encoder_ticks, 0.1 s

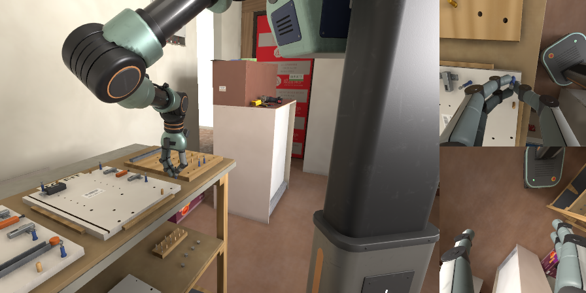R joints -16 87 130 78 -80 -50, 350 -380 280, 0 0 -100, 0 100 0, 126, tips 0 -75 146, 12 74 147, -12 74 147. L joints -35 49 119 34 -71 77, 291 393 82, 13 5 -99, -60 -79 -11, 0, tips 0 6 146, 12 -10 147, -12 -6 145. Torso joints 900. Base. Camera -464 361 393, 95 -15 -29, -16 -99 0
1871,3041,3522,2936,1141,1481,126,0,-75,146,12,74,147,-12,74,147,1654,2603,3407,2435,1239,2920,0,0,6,146,12,-10,147,-12,-6,145,900,0,0,2048

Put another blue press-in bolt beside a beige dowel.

1871,3042,3521,2936,1141,1481,126,0,-75,146,12,74,147,-12,74,147,1579,2689,3409,2459,1328,2975,0,0,4,144,12,-5,145,-12,-6,145,900,0,0,2048
